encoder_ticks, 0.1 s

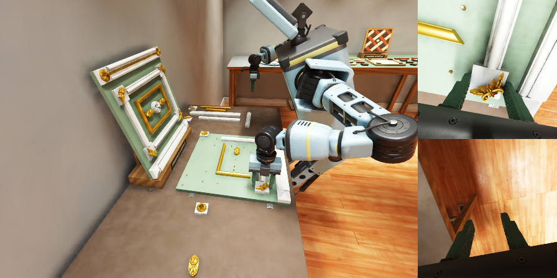R joints 86 102 -74 132 85 -76 30, 299 -452 98, 1 0 -100, 3 -100 0, 44. L joints 120 115 -117 136 -112 78 115, 227 483 40, 0 7 -100, -100 0 0, 53. Torso joints 421. Base. Camera 285 1068 623, 20 -82 -54, -98 -21 -5
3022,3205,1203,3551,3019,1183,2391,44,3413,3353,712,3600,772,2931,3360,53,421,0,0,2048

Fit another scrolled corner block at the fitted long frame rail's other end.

3022,3204,1204,3551,3019,1181,2393,44,3408,3346,697,3592,763,2913,3363,43,421,0,0,2048
